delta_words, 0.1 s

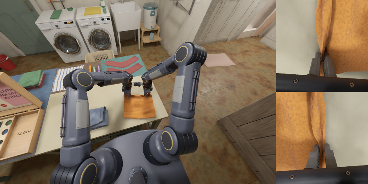R 68 721 457, 0 100 -3, -4 3 100, 11. L -79 721 452, 0 100 -4, -3 -4 -100, 7. Base. Head -16 56. Camera 1556, 0 83 56, 100 0 0

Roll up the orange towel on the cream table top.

R down 3 near 3 tipaway 0 close 1 L down 3 near 1 tipaway 0 open 1 B500500500
